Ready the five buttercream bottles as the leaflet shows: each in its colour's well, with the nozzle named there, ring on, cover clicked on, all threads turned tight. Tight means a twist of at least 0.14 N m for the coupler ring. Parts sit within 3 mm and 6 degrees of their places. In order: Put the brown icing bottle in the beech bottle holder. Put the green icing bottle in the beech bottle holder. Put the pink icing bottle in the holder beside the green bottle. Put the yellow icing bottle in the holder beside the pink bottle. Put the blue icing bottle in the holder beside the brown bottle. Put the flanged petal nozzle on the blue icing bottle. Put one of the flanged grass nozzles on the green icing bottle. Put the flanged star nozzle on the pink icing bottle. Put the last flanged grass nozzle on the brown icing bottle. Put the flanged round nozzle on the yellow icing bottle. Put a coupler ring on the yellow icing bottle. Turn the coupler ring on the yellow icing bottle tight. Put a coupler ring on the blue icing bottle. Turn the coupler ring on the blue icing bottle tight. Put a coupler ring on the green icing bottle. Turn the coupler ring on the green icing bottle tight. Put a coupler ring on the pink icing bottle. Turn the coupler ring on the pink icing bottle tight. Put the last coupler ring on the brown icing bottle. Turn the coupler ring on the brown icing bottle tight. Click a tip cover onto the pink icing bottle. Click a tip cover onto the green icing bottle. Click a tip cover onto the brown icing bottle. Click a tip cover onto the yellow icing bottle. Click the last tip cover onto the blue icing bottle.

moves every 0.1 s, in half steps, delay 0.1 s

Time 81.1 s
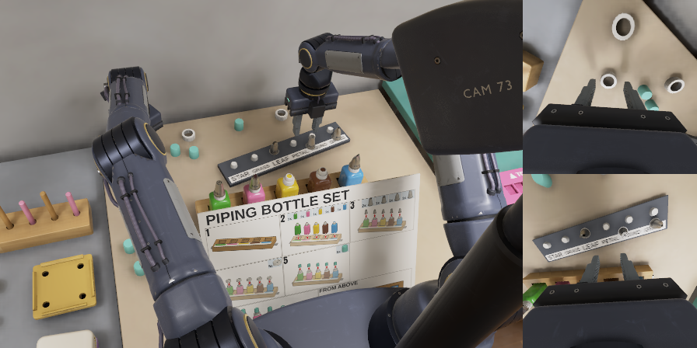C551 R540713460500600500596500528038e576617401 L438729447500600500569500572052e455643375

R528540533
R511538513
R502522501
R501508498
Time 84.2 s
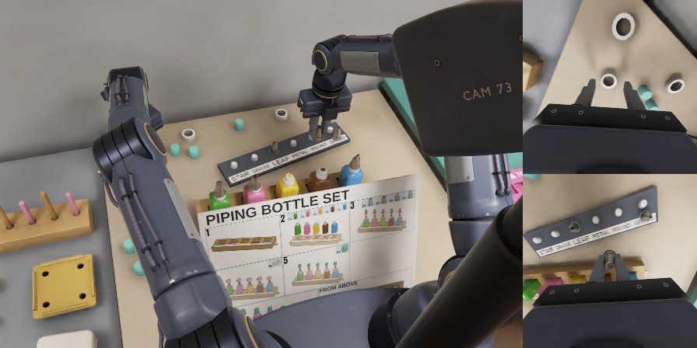C551 R544707449500600501596500528018e582603393 L438729447500600500569500572052e455643375

R505466407
R504474413
R502484424
R501500444
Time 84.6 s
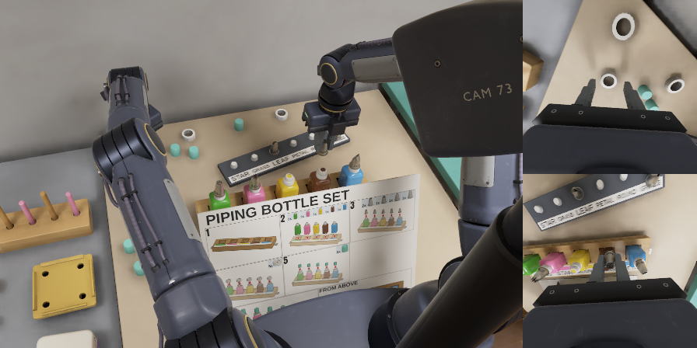C551 R545701431500600501596500528018e585592383 L438729447500600500569500572052e456643375

R501512469500498500500
R502512488
hold
hold
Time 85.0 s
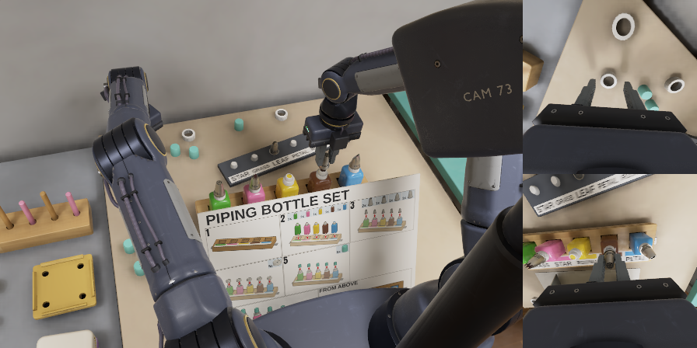C551 R545702425500600500596500528018e585591382 L438729448500600500569500572052e456643375

hold
hold
R500510496
R499520493
R500524496
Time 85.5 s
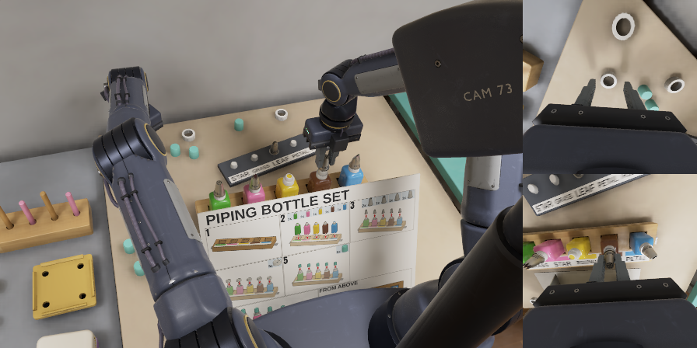C551 R545704424500600500596500528018e585592382 L438729447500600500569500572052e456643375

R501520498
R501512498499500502500
hold
hold
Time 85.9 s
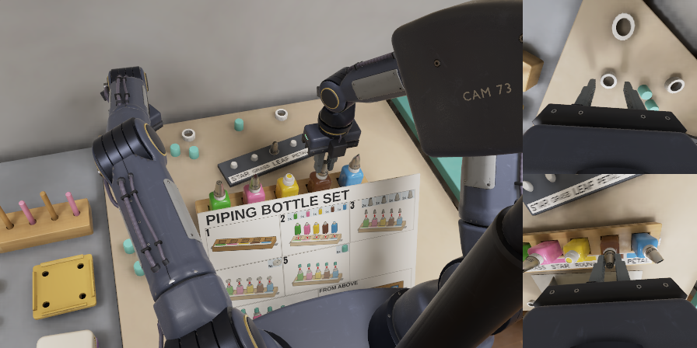C551 R545707424499600500596501528018e584593384 L438729447500600500569500572052e456643375

R501500498500500500513
hold
hold
hold
hold
